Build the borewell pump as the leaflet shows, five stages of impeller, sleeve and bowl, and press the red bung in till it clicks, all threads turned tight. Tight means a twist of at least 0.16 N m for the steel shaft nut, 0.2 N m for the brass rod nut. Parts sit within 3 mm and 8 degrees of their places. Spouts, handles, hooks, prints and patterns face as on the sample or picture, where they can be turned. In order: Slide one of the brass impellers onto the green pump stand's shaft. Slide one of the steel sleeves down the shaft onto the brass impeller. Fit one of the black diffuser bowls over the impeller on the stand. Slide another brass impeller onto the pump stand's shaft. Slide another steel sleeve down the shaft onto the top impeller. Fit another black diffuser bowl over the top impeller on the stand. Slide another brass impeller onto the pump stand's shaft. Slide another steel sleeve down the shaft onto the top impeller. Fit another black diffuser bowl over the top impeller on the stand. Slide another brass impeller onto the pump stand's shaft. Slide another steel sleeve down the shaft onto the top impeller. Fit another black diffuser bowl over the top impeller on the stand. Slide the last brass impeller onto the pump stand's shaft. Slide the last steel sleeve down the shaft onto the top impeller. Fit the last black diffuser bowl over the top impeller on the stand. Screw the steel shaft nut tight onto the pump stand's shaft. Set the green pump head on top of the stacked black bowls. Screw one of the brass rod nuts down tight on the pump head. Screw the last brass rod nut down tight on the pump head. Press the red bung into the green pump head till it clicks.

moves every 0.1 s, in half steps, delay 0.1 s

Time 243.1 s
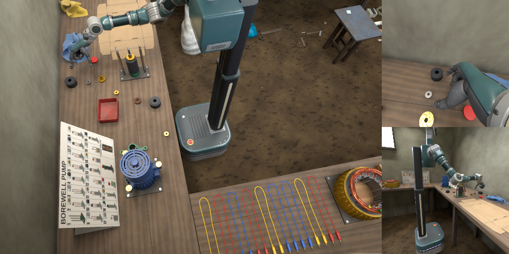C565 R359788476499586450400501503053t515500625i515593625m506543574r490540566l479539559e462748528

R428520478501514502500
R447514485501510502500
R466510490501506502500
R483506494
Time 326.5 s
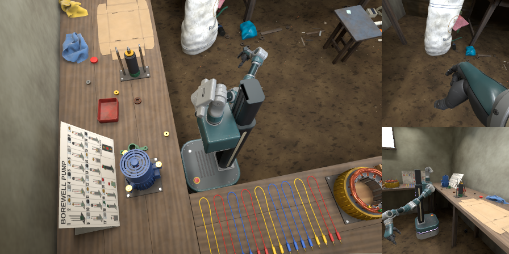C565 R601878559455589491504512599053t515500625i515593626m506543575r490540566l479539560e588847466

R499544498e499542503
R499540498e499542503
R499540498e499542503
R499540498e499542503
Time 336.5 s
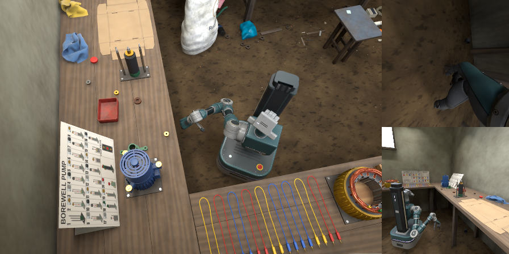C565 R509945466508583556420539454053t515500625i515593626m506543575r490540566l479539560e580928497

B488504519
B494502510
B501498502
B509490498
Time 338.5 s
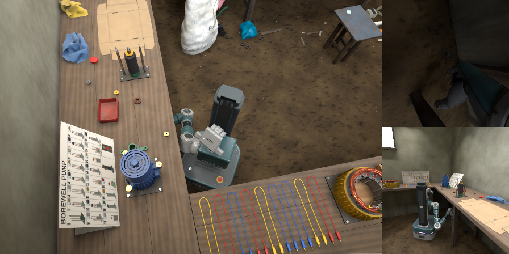C565 R433944442509583556419539455053t515500625i515593626m506543575r490540566l479539560e505928473

hold
hold
hold
hold
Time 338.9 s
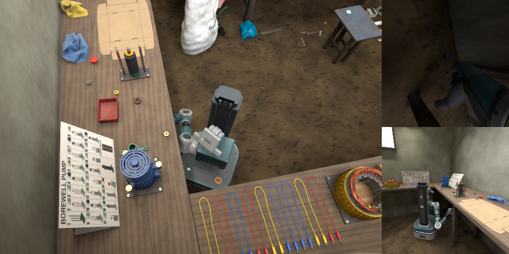C565 R433944442509583555419539455053t515500625i515593626m506543575r490540566l479539560e505928472

hold
hold
R495504499500502500500
R487508498499506503500
R477516497499510505500
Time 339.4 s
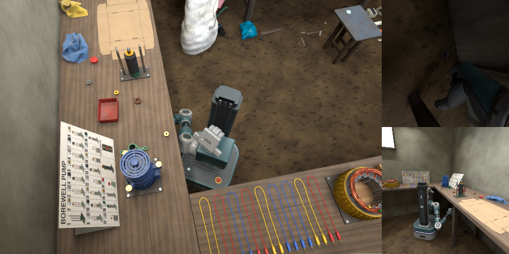C565 R431945442510583555418538457053t515500625i515593626m506543575r490540566l479539560e504929472

R468522498500514507500
R458532497500520507500
R449538496499524510500
R443542495498526513500
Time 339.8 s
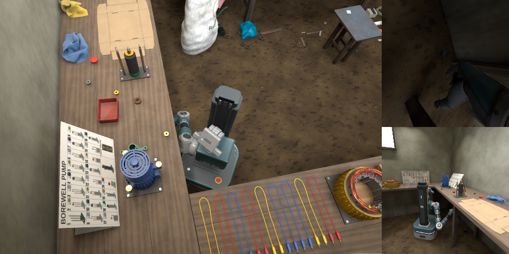C565 R423952442513584553411534468053t515500625i515593626m506543575r490540566l479539560e499932469

R440544494499528514500
R440544497501528513500
R440544497501528513500
R441544496503528512500
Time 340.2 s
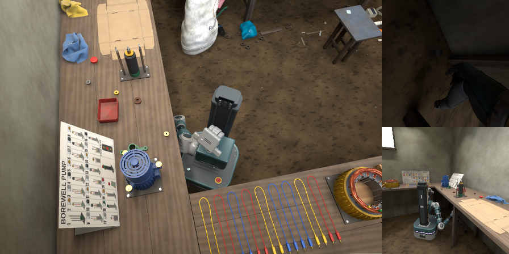C565 R411961441516585550404525487053t515500625i515593626m506543575r490540566l479539560e492938463

R440546494503528512500
R440544494504528514500
R441544496504526514500
R441544496506526513500
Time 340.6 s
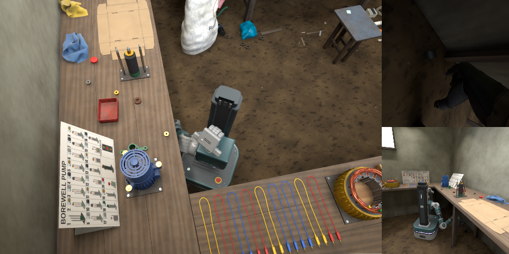C565 R398971440518586548402517507053t515500625i515593626m506543575r490540566l479539560e483943456

R441546496504528511500
R440544494504528511500
R441544496506528513500
R441542496507528512500
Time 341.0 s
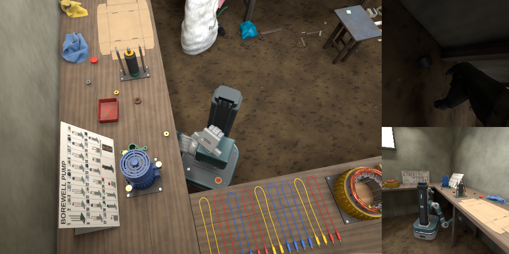C565 R386980439521586547404509528053t515500625i515593626m506543575r490540566l479539560e473946447

R444542496506526510500e447502455
R451536497505522509500
R461528498505518509500
R475518497503512505500
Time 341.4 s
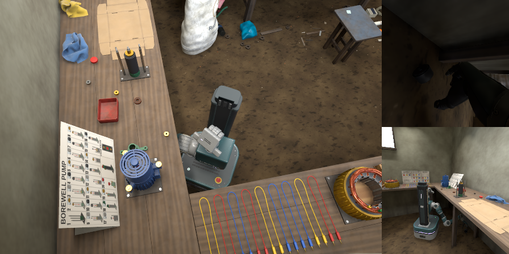C565 R376988438524585547410502544053t515500625i515593626m506543575r490540566l479539560e463946438

R485510498502508503500
R492504498
R497502499
hold
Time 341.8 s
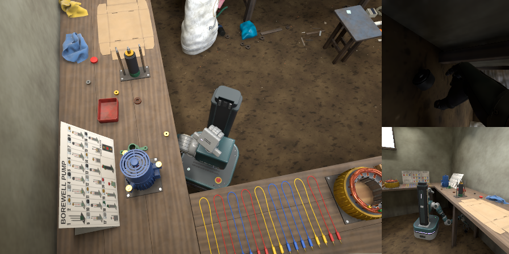C565 R374990438525585547412500547053t515500625i515593626m506543575r490540566l479539560e461946435

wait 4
R502500503
hold
hold
R500498500
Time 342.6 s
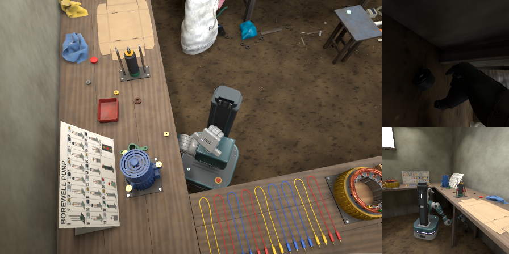C565 R374990438525585547412500547053t515500625i515593626m506543575r490540566l479539560e461946436

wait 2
R498502497503500498500
R495508491505500497500
R491516485511502496500
R487522478515502493500
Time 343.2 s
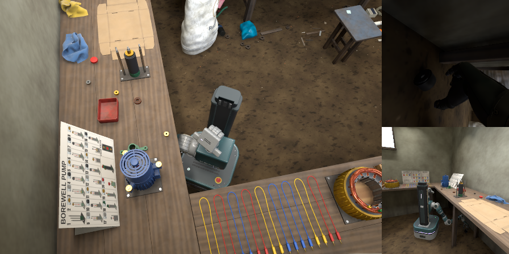C565 R373992437527582550412500547053t515500625i515593626m506543575r490540566l479539560e459946433

R484528473518502491500
R482532471520502490500
R486530476518500491500
R489528481514500492500
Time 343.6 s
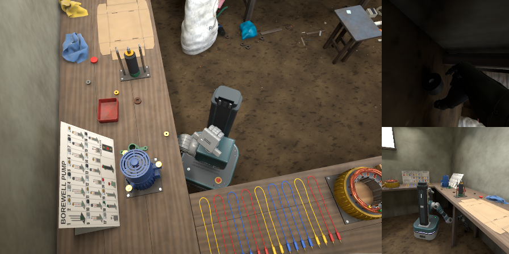C565 R370998432533573560412500548053t515500625i515593626m506543575r490540566l479539560e451944422

R494526490510500494500
R497524495507500496500
R499522498503500498500
R499518498504500500500
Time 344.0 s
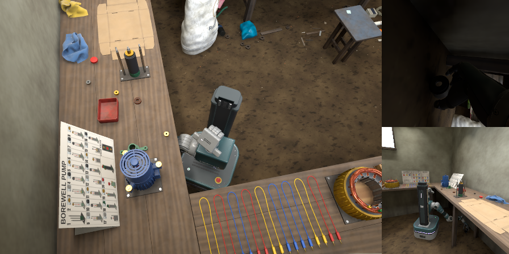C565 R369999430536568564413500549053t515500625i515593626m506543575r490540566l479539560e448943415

R500512500
R502506499
R503502501
hold
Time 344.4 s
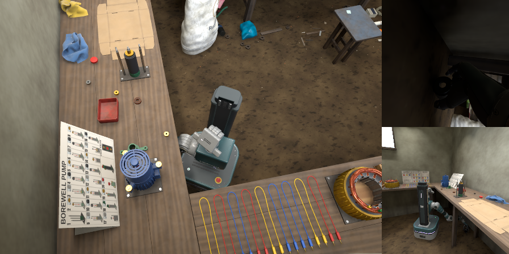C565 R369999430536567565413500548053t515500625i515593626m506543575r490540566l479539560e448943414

hold
R500498500
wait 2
Rt500501500
R500496500500498500500t500503500i500498500
hold
R501498502t500503500i500498500
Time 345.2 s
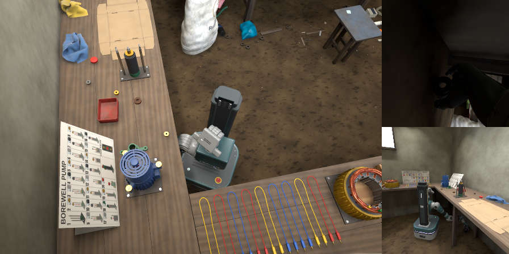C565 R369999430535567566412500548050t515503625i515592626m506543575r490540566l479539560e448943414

Rt500503500i500498500
hold
Rt500503500i500498500
Rt500503500i500498500
hold
Rt500503500i500498500
Ri500498500
Rt500502500
Rt500502500i500498500
Rt500502500i500498500
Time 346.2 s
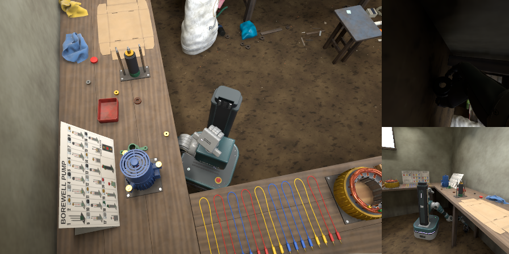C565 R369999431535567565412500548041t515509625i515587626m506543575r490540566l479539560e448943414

Rt500502500
Rt500503500i500498500
Ri500497500
Rt500503500
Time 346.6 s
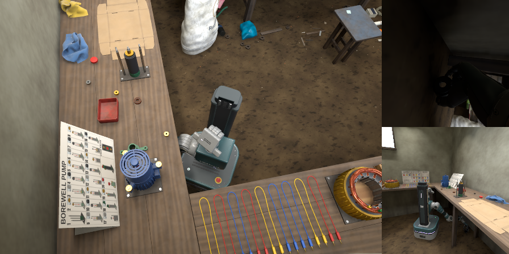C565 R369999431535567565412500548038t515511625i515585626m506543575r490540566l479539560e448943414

Rt500501500i500499500
Rt501510499i501491499m500500497r500500498l500500498
Rt501519497i501482498r500500497l500500497
Rt502522496i502479497m500500497l501500497
Rt502524495i502476496m500500497r500500497l501500497
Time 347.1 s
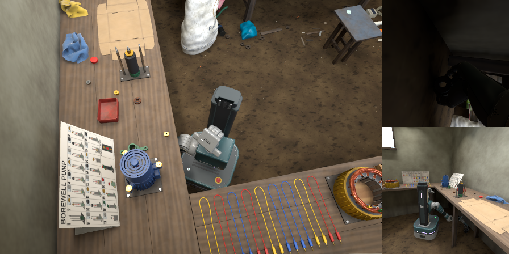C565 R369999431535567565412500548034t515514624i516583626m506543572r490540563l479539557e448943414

R500496500i502475496m500500497r500500497
R500494500t501523496m500500497l500500498
R502488499m500500497r500500497l500500498
R503480501
